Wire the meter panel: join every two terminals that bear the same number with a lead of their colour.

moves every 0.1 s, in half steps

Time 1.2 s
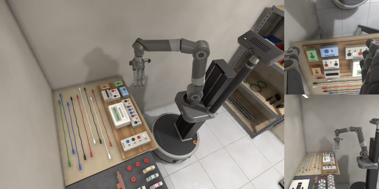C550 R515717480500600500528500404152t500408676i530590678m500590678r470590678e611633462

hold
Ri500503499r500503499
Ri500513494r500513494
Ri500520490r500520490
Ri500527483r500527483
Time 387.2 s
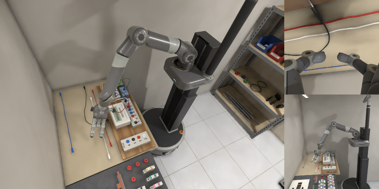C550 R447755391468594489520495402025t500475657i530625657m500523660r470623659e508615452

R496544499500500502500e491534491
R500524500e495520495
Re498506498
hold
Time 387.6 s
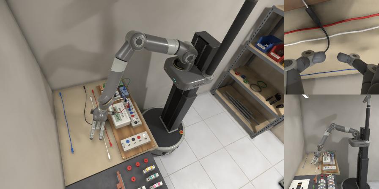C550 R447761391467594489519495402025t500475657i530625657m500523660r470623659e507620450

hold
hold
hold
R499516504
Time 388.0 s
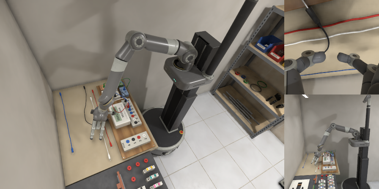C550 R447761391467594489520495402025t500475657i530625657m500523660r470623659e507620450

R499532506500502500500
R499536506
R498530502
R500524502
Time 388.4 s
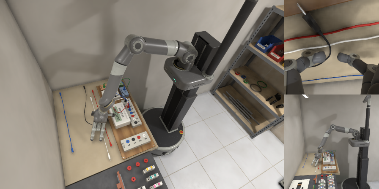C550 R447769392467594489519495402025t500475657i530625657m500523660r470623659e506625449

R500518502
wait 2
Rt500500501
hold
Rt500504501m500496500r500502498
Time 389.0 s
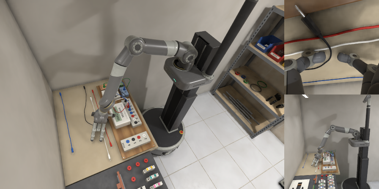C550 R446770392467594489519495402025t500475658i530625657m500523660r470623659e506627448

Rt500505500m500495500
R500502498m500495500
Rt500504500m500495500
Rm500495500
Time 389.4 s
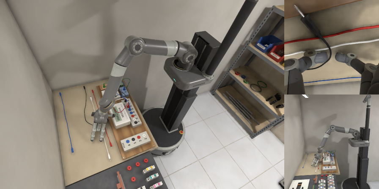C550 R447770392467594489519495402014t500480658i530625657m500517660r470622659e506627448

Rt500503500m500495500
Rt500503500m500495500
Rt500504500m500495500
Rt500504500m500495500
